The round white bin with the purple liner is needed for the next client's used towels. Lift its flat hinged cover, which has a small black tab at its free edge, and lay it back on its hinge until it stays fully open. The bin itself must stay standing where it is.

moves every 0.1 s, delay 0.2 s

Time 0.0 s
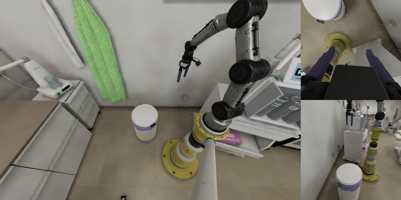C549 R563624414500600500571500571080e580516359

hold
R496505497
R490513492500501500500
R484524487
R477533482500502500500
R474538480
R474540480500502500500
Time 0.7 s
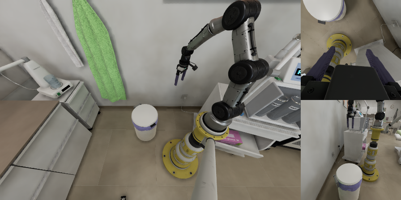C549 R558632409500600500572500570080e577518360

R475541480500502501500
R475541481500502501500
R476541481500502500500
R477542482500502500500
R477543482500502501500
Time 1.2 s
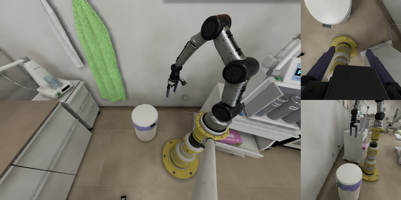C549 R544655398501600500574500567080e564528366

R477543482500502501500
R478543483
R478543484500502501500
R478543484
R479544484500502500500
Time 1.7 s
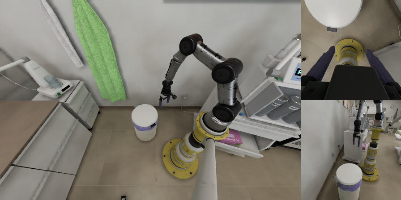C549 R531679388500600500577500564080e547545372

R480544484
R480544484500501501500
R480545484501502501500
R480545485
R481544485500501501500
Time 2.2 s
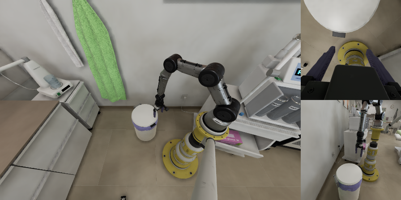C549 R520704379500600500579500562080e531567371

R482542486500501501500
R485535489500501500500
R489525492500501500500
R495514495
hold
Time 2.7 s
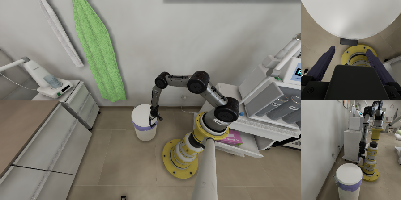C549 R510726372501600500580500560080e521590366

R499500500
hold
R500500500500500500497
R500506501
R500516501500501500497
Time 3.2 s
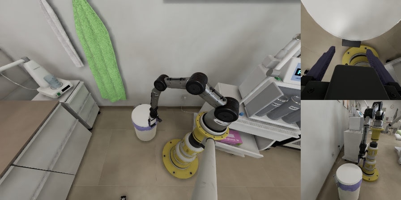C549 R509729371500600500580500560078e519594365

R500523501
R500526501500501500497
R500522500
R500515500
R499508500
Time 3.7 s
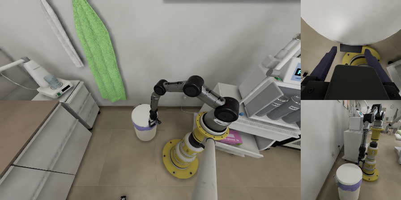C549 R510739371501600499581500558071e519603365

hold
hold
R500500500500500501497
R500500500
R500499501500500500497
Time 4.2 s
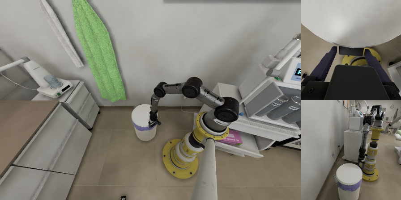C549 R509742371500600500581500558070e520607365

hold
R500500500500500500497
hold
R500500500500500500497
hold
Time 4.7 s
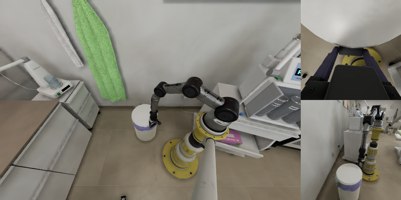C549 R509742371500600500581500558062e520607365

R500500500500500500497
hold
hold
hold
R500494500
R499485500
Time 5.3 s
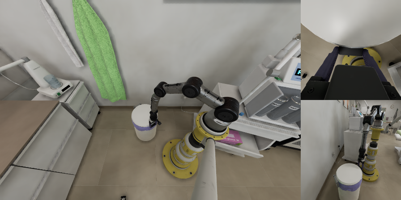C549 R509742371500600500581500558060e520607365

R498473502
R497463503
R495455507
R493452510
R490451513501500501500
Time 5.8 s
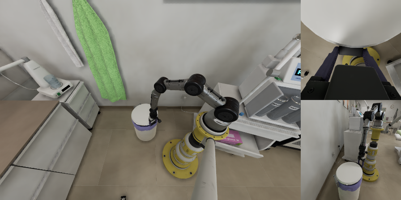C549 R509731372500600499581500558060e520596366

R488452516
R486454519502500502500
R484455522504500502500
R482457525505500503500
R480459527505500504500
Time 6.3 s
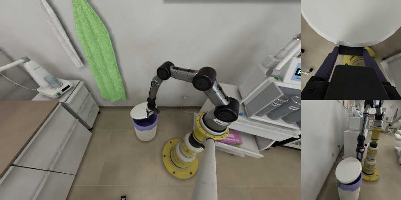C549 R504705379500600500581500559060e523573366

R478461530506500505500
R476464532507500505500
R474466535508500505500
R473469537508500506500
R472472538508500507500
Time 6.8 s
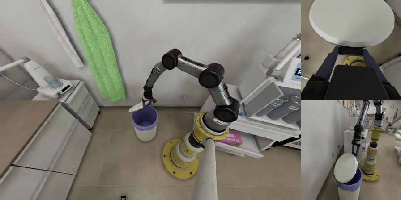C549 R493682394493599510581500558060e528558366

R471476540508500506500
R470480540508500506500
R470483541508500506500
R469488542507500506500
R469491542507500505500
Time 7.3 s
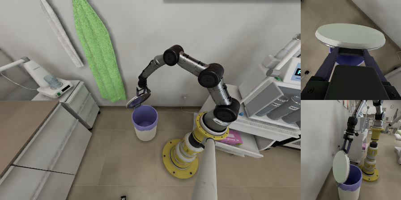C549 R478667415483596523581500559060e529556369

R472495538506500504500
R474499535505500504500
R478501530504500503500
R482502524503500502500
R487503517502500502500
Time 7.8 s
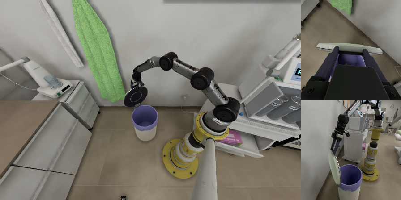C549 R462663437476591534581500559060e525568375

R492503511
R496502505501500501500
hold
hold
R500501499500500500520
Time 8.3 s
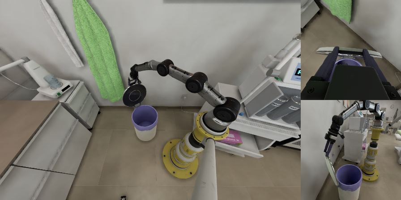C549 R456663445474589536581500559060e523578379

hold
R500501500
hold
R501496499
R503488496
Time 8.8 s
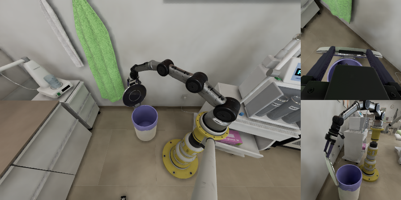C549 R456663445474589537581500559080e523578378

R505479492
R508472488
R510467487
R510466487
R508470488
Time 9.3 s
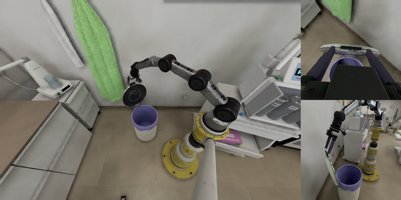C549 R459655442473589537581500558080e525568376

R506477490
R504486494
R502494498
hold
R500500500
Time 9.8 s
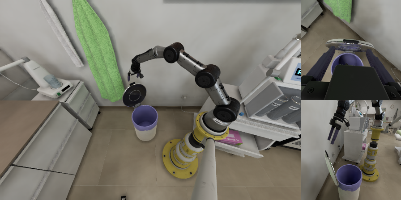C549 R463641436473589537581500559080e530553371

hold
hold
hold
hold
hold
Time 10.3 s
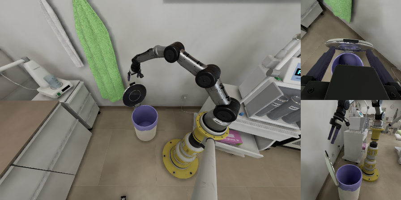C549 R463640436474589537581500559080e530553371

hold
hold
hold
